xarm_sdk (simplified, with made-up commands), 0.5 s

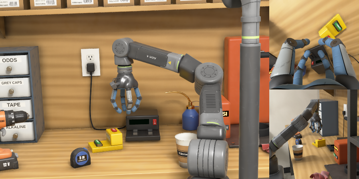R 270 -433 174, 0 0 -100, 26 -97 0, 40, tips 0 -28 147, 28 0 147, 0 28 147, -28 0 147. Camera 265 1324 611, -2 -98 -20, -100 3 -4
arm.set_servo_cartesian([269.7, -432.5, 174.1, -179.8, 0.1, 15.1])
arm.set_gripper_position(225)
arm.move_thumb(0.0, -27.7, 146.8)
arm.move_index(27.6, 0.0, 146.7)
arm.move_middle(0.3, 28.0, 146.7)
arm.move_ring(-28.0, 0.2, 146.6)

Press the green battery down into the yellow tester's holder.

arm.set_servo_cartesian([195.9, -475.8, 97.8, -179.8, 0.1, 15.1])
arm.set_gripper_position(224)
arm.move_thumb(0.0, -27.8, 146.5)
arm.move_index(27.5, 0.0, 146.8)
arm.move_middle(0.3, 28.0, 146.8)
arm.move_ring(-27.9, 0.2, 147.0)
